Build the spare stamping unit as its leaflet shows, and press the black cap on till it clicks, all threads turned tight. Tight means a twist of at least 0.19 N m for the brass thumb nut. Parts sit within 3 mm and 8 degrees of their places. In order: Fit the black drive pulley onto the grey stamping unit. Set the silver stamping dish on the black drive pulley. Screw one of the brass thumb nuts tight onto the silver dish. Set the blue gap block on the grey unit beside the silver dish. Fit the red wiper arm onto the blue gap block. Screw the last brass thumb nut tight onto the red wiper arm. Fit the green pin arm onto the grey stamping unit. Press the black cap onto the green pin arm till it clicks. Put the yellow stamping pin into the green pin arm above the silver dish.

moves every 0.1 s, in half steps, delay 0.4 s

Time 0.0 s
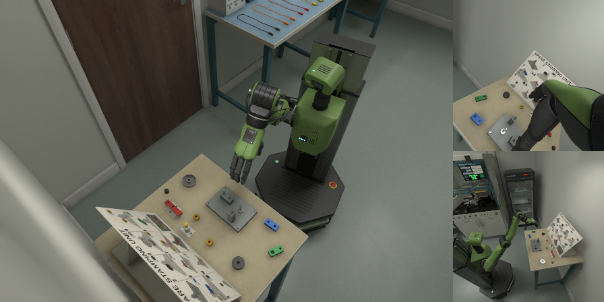C553 R507704388500600500451500413096t515488623i521606624m504606625r487607622e529712454

hold
R500496500
R500488500e500490500
R500478500e497482496
R500468498e497470496
R500458500e503456504
R500448500e509438515
R500442500e512430520
R500446500e508438513
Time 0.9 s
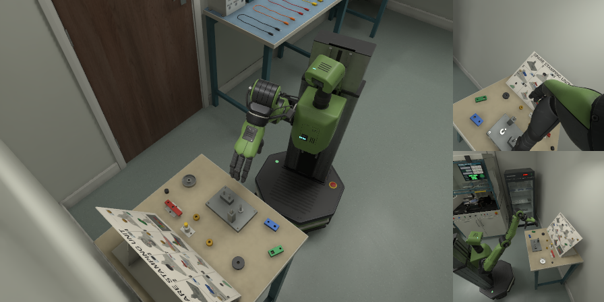C553 R506701388500600500451500413096t515488623i521606624m504606625r487607622e529710454

R500448498e503448506
R500452498e500454500
R500450498e502452502
R500450498e500452502
R500452498e500454500
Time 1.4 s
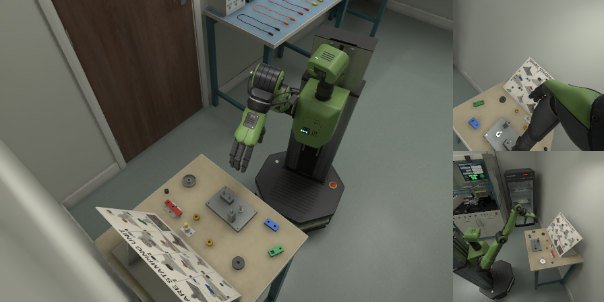C553 R507688389499600500450499413096t515488623i521606624m504606625r487607622e530695457

R500454498e500456498
R500452498e502452502
R500450500e500454500
R502450500e500454502
R500452498e500454500
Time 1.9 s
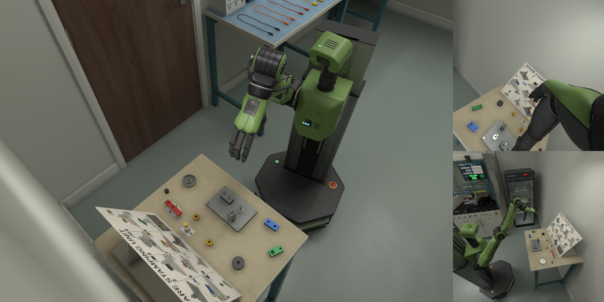C553 R506675388499600500450499413096t515488623i521606624m504606625r487607622e530682457

R500452498e502452502
R500452500e500454500
R500450500e500454500
R500456498e497460494
R500464498e488478480
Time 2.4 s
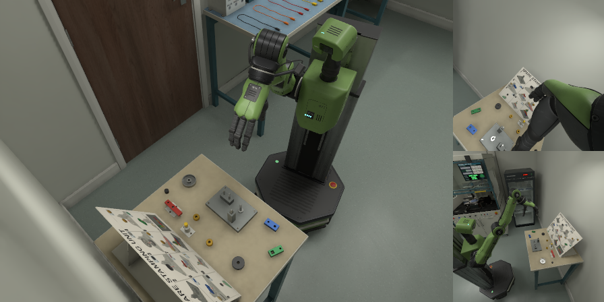C553 R507663388499600500450499413096t515488623i521606624m504606625r487607622e530670457

R500476498e489488482
R500486500e497492492
R500494502
hold
hold
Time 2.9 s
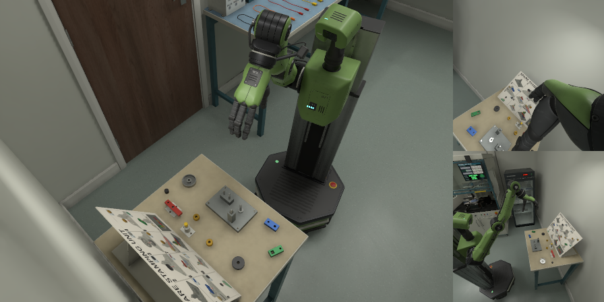C553 R507652388500600500451500413096t515488623i521606624m504606625r487607622e529660455

hold
hold
R500494500e500496498
R500484500e500486498
R500474500e500474500
R502464500e500462502
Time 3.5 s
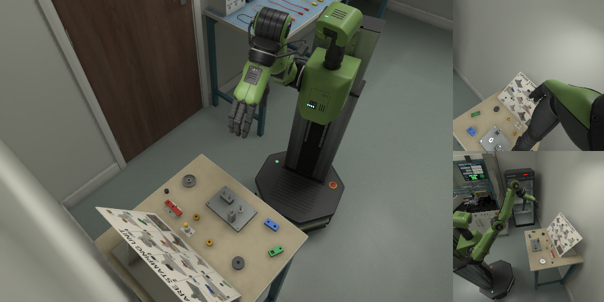C553 R506651388500600500451500413096t515488623i521606624m504606625r487607622e529659455

R502452500e506448509
R502444500e511432516
R500444500e509434517
R500446500e506444509
R500448498e503448506
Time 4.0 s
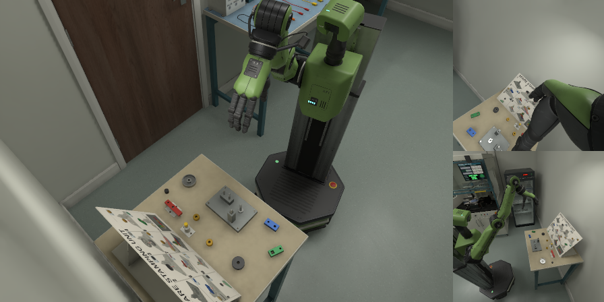C553 R506646388500600500451500413096t515488623i521606624m504606625r487607622e529654455

R500452498e500452502
R500452498e500456498
R500450498e500452502
R500450498e500452502
R500452500e500454500
